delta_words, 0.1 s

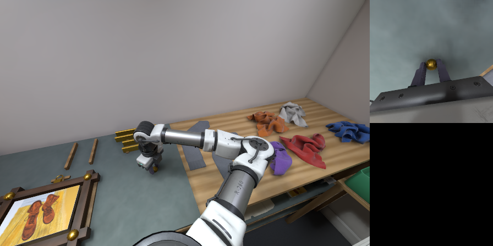R -139 561 353, 1 100 -1, 47 0 88, 28. Base. Camera 1427, 0 64 77, 100 0 0

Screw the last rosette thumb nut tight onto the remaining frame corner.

R close 28 B500500500
